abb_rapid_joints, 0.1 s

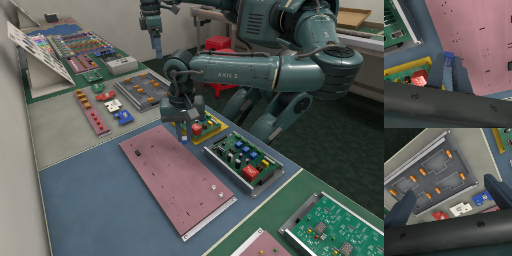R joints 98 14 -83 80 -84 100 -113, 485 -22 205, 0 0 -100, 0 100 0, 110. L joints 79 61 -81 93 85 -89 -69, 483 344 70, 1 -1 -100, 98 -20 1, 14. Torso joints 337. Base. Camera 572 768 454, -20 -75 -63, -96 29 -4
T_ROB_R: MoveAbsJ [98.2,14.1,-82.7,80.1,-83.6,100.4,-112.9], vmax, fine, tool0;
T_ROB_R: g_MoveTo 110.0;
T_ROB_L: MoveAbsJ [79.0,60.5,-80.8,93.4,84.6,-89.3,-68.9], vmax, fine, tool0;
T_ROB_L: g_MoveTo 14.4;
Set_torso [336.7];
Set_base [0.0,0.0,0.0];

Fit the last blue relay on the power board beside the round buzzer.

T_ROB_R: MoveAbsJ [98.1,14.2,-82.7,80.3,-83.7,100.3,-112.8], vmax, fine, tool0;
T_ROB_L: MoveAbsJ [78.6,69.6,-82.1,105.9,85.8,-88.5,-87.7], vmax, fine, tool0;
T_ROB_L: g_MoveTo 4.6;
Set_torso [337.9];
